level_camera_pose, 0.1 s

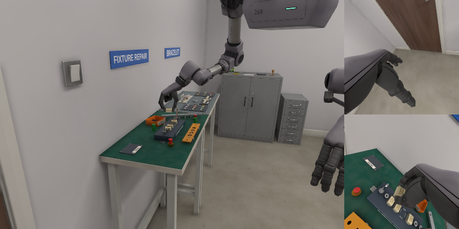R -14 318 1100, 0 100 0, -100 0 8, 25, tips 15 26 124, 22 66 126, 5 66 125, -12 43 55, -28 40 51. L 352 270 431, 0 100 0, 79 0 62, 96, tips 15 12 123, 26 -105 124, 5 -106 125, -16 -106 122, -40 -102 103. Base. Camera 476, 0 30 95, 100 -1 0
R496580525500600500400500508025t500500500i500500500m500500500r500500500l500500500 L588567358500600500579500562096t500500500i500500500m500500500r500500500l500500500 B500500500

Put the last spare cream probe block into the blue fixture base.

R498585535500600500401500517010t502516495i499491498m500493498
